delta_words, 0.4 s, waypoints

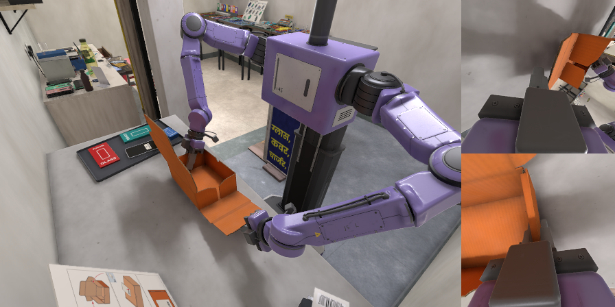R -177 639 713, -28 89 -37, -56 16 81, 13. L 45 605 398, -39 73 57, -42 -69 60, 0. Base. Camera 1465, 0 63 78, 100 0 0

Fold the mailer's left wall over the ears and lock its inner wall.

R down 1 near 1 tipaway 0 close 6 L left 22 up 38 away 30 tipaway 4 tipleft 2 open 1 B500500500
